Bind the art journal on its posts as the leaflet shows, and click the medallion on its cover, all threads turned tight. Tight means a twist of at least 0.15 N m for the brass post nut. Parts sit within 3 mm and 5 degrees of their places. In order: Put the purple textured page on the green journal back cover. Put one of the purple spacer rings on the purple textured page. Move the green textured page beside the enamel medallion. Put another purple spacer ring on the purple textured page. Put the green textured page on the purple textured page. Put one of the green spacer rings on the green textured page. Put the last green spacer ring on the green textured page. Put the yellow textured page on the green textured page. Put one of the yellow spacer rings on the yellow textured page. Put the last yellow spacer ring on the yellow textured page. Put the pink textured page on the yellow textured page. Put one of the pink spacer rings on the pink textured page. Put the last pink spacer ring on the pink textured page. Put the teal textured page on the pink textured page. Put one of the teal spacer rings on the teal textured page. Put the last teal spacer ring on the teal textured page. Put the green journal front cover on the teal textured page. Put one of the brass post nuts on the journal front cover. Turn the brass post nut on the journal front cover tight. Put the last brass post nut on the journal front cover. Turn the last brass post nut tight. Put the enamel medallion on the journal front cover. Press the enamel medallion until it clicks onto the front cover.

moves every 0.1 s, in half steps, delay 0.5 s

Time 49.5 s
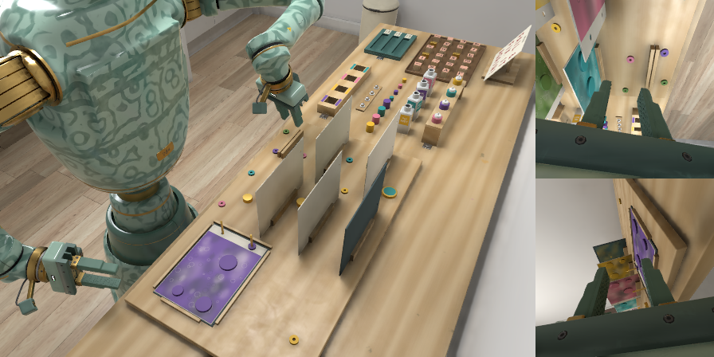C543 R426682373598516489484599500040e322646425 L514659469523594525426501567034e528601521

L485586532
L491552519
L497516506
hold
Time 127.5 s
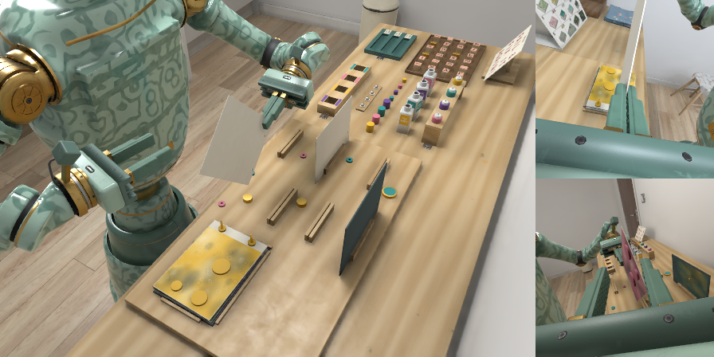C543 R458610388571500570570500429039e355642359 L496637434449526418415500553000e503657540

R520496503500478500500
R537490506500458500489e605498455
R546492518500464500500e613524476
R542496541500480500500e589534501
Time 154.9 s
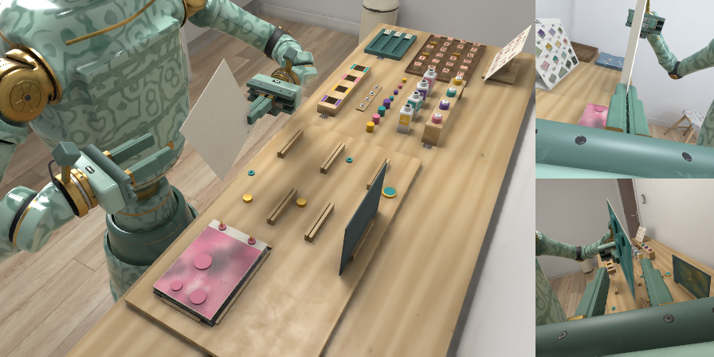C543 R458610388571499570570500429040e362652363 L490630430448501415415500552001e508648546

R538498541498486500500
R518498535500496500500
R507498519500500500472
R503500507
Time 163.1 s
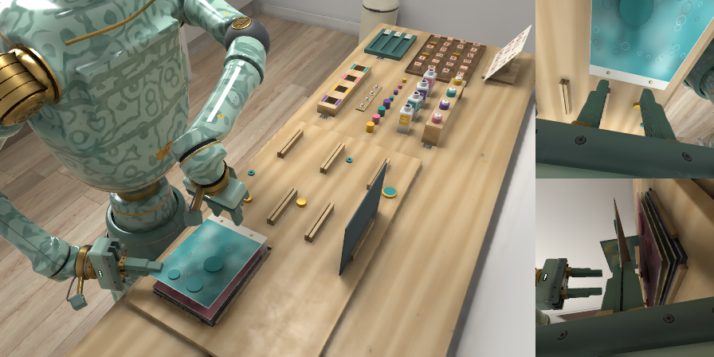C543 R446682378599503488496600493000e335660424 L480667398513597521415500552040e492602455

R498500500
hold
R500498498
hold
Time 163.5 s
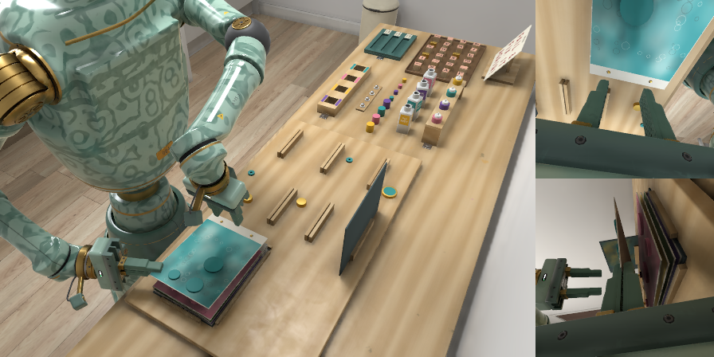C543 R446683378599503488496600493000e334660424 L480667398513597521415500552040e492602455

hold
R502500500
hold
R500502502
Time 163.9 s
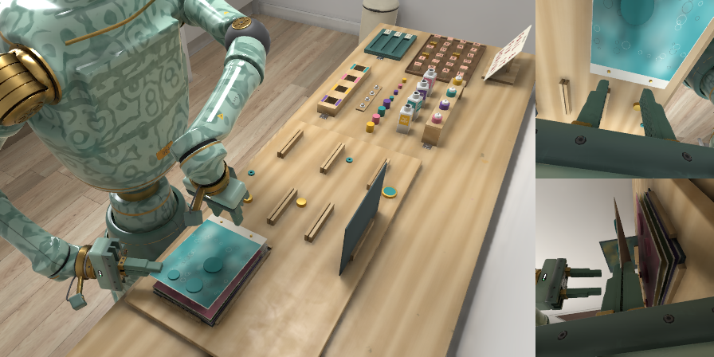C543 R446683378599503488496600493000e334660424 L480667398513597521415500552040e492602455

R500504502
hold
R500500500
hold
hold
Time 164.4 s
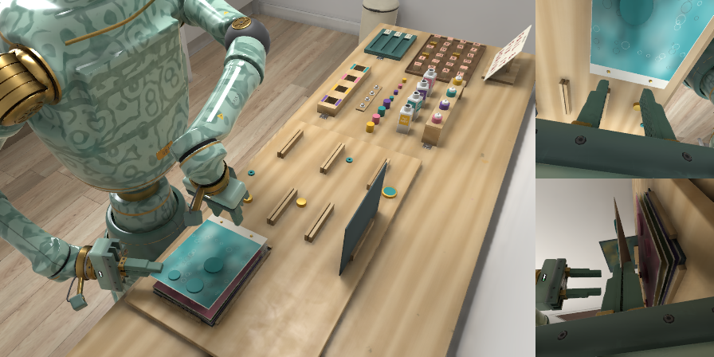C543 R446683377599503488496600493000e334660424 L480667398513597521415500552040e492602455

R498504500506500503500 L505514543502500498500
R498508500509500506500 L512530587505500497497
R500510502509502506500 L516534602
R500510502509502506512 L515534604504498499500
R500506500507500505500 L513532604506498499500
R498500498 L514534602506500499500
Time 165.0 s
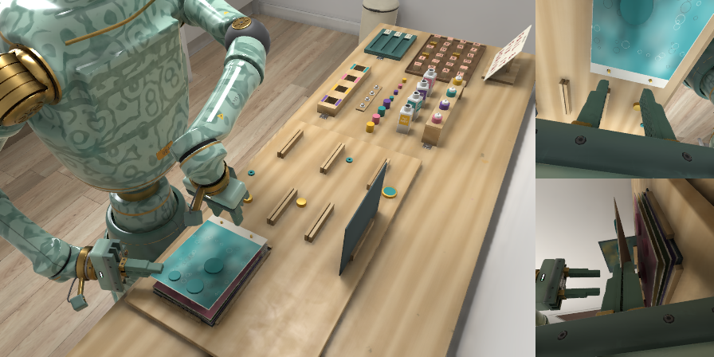C543 R446684378599503488496600493000e335661424 L480667398513597521415500552040e492602455

R487498490500500500500 L514534602506500499500
R476498484 L514534602505500497497
R471500481 L514534602505500497500
R469498479500500500508 L514534602506500499500e534520562
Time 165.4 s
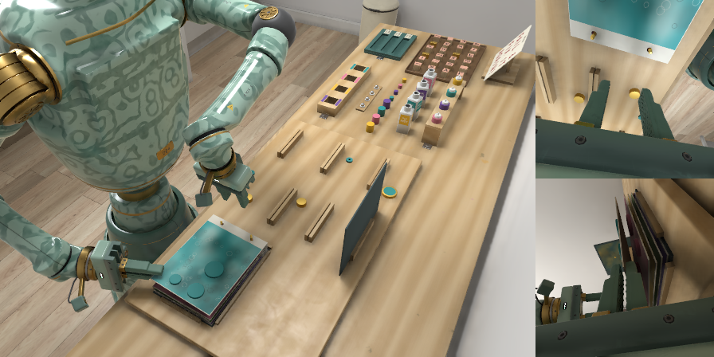C543 R446686378599508488492600500012e333659421 L483674418515596522415501552037e507601467

R460492483 L514534602506500499500e532522566
R451484490500500500523 L513530595505500497500e526518561
R437472502 L506518560e514510537
R434466509e482468560
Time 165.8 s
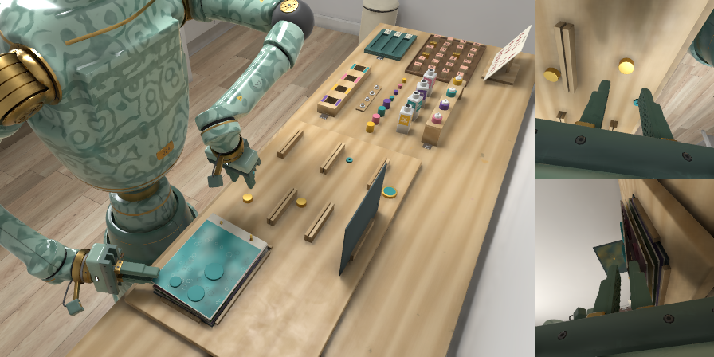C543 R444686375599510488491600502012e331658420 L486682440516595525415501552034e516603480

R457478505
hold
R500500500
hold
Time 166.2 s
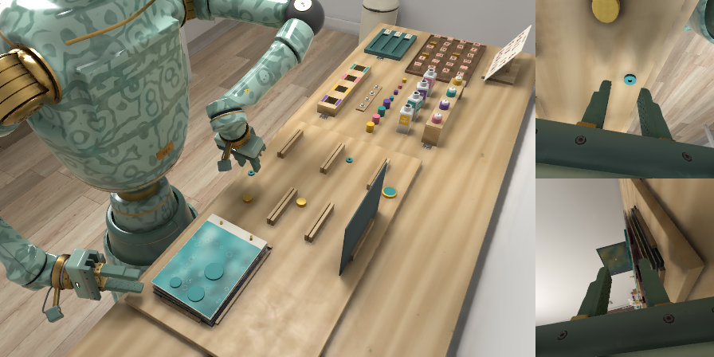C543 R435684372599510489490600502040e328654421 L489689462518594528415500552034e523607494

L500504500
L500526500
L500546500
L500538500
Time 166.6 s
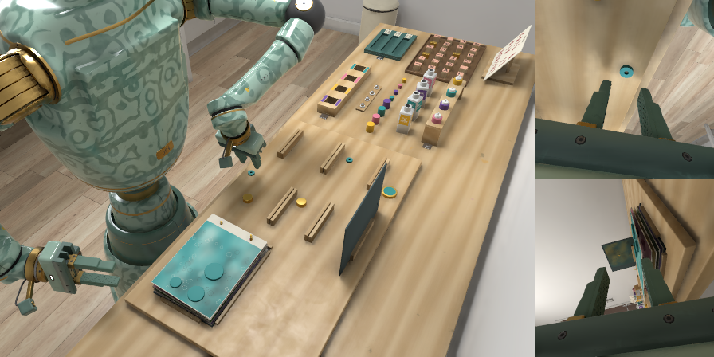C543 R425680373599510489490600502040e325649429 L489690465518594529415500552034e523607496

L500518500
hold
hold
L500502500500500502480
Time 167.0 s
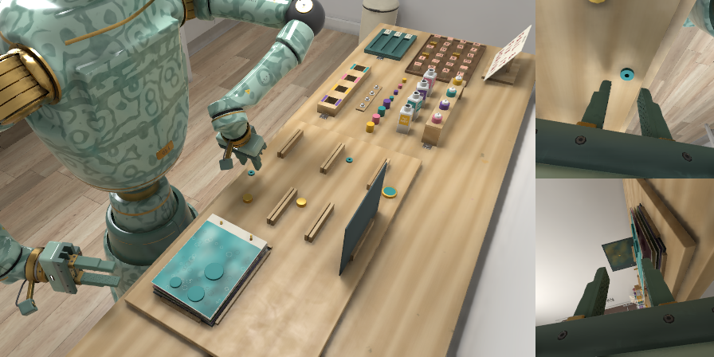C543 R425680373599510489490600502040e325649429 L489693465518594529415500552034e523609496

hold
hold
hold
hold
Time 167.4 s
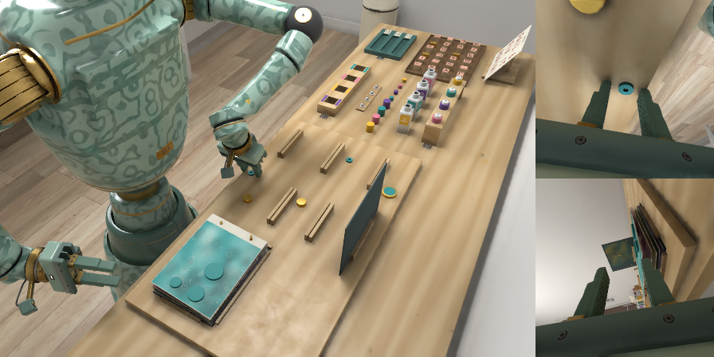C543 R425680373599510489491600502040e325649429 L489698464518594529415500552034e523613495

hold
L489476478
L482452450
L477454429
L473470420
L471478416
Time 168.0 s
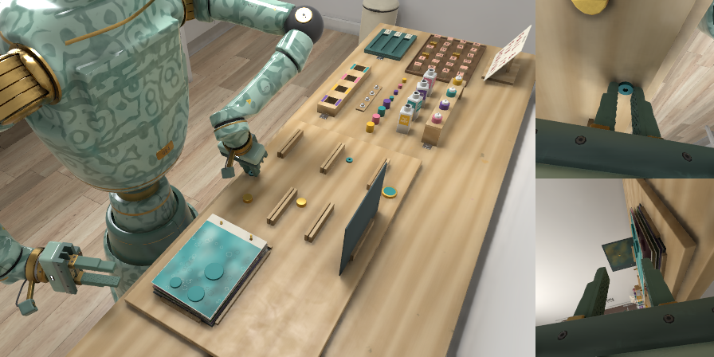C543 R425680373599510489490600502040e325649429 L489698464518594529415500552017e523613496

L472480414e458500436
L472482412e455504440
L472484414e451504441
L472488414
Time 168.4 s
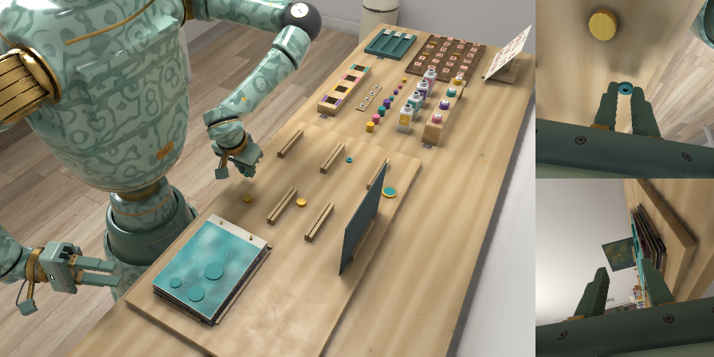C543 R425680373599510489490600502040e325649429 L486691455518594529415500552017e520608487

L472490414
L472494414
L475496419
L484498451
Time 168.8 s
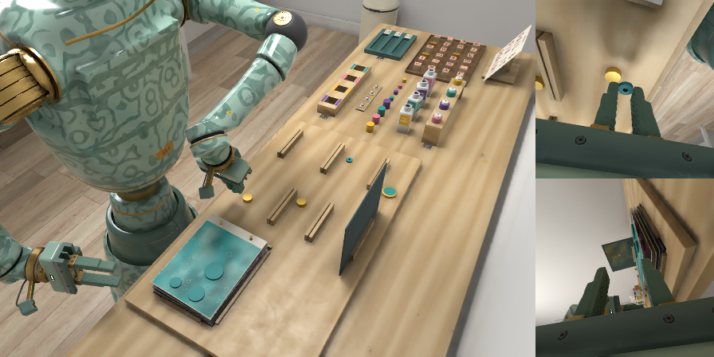C543 R425680373599510489490600502040e325649429 L479686433517594530415499552017e508607469

L494500485
hold
hold
hold
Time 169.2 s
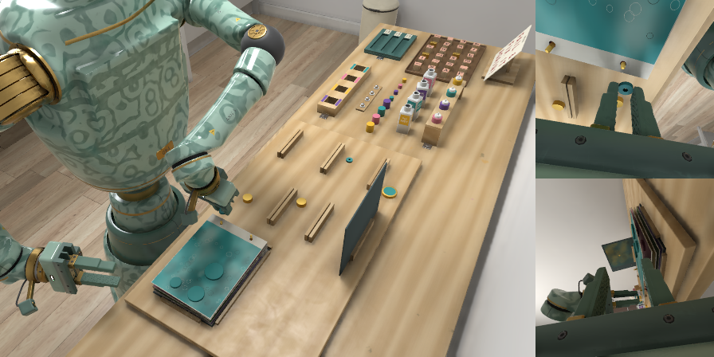C543 R425680373599510489490600502040e325649429 L473684414517594530415499552017e493609457

hold
L510504514
L516506525
L511506518
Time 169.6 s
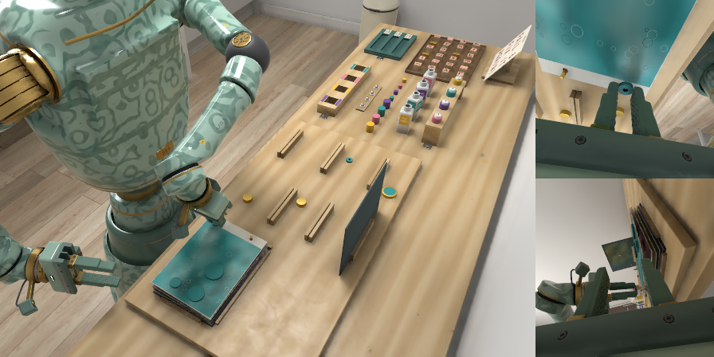C543 R426680373599510489490600502040e325649429 L472684410517594529415500552017e492610456

L503506507
L500508500
L500510500
L500510502
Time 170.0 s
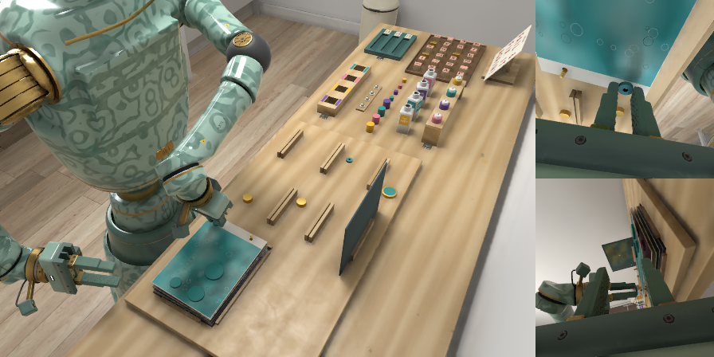C543 R425680373599510489491600502040e325649429 L472684411518594529415500552017e493610456

L500510500
L500506500
L500502500500500498500
hold
